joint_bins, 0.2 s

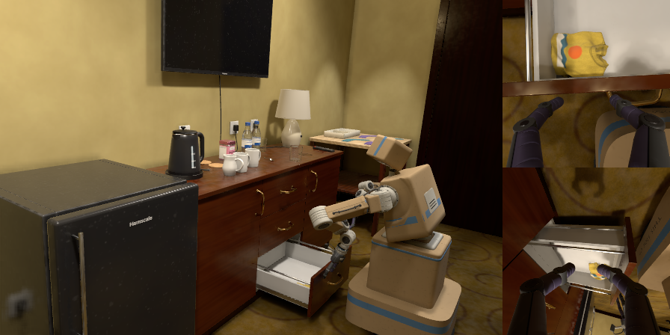R joints 72 51 -58 121 -63 -20 -35, 447 -165 364, 26 51 -82, -97 14 -22, 33, tips 0 -25 146, 0 25 147. L joints 96 44 -123 136 -61 -62 -96, 328 278 268, 34 0 -94, 0 -100 0, 70, tips 0 44 146, 0 -43 147. Torso joints 9. Base. Camera -396 2066 1232, 56 -80 -22, -81 -58 5

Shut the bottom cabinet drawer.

128 128 128 128 128 128 128 67 128 128 128 128 128 128 129 130 131 125 132 132 121 141 128 128 128 128 128 128 128 128 128 128
